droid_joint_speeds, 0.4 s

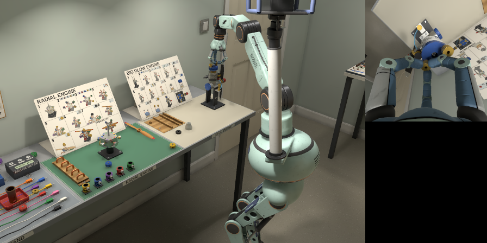R joints 45 38 58 9 79 -49, 444 -419 1068, 3 5 -100, 100 5 3, 14, tips 0 -15 132, 14 5 133, -12 10 132. Torso joints 268. Base. Camera -357 1651 1871, 39 -79 -48, -89 -45 2

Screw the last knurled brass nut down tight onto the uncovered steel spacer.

[-0.01, 0.02, -0.03, 0.01, 0.01, 1.29, 0.91, 0.000, 0.000, 0.000, 0.000, 0.000, 0.000, 0.000, 0.000, 0.000, 0.000, 0.000, 0.000, 0.000]
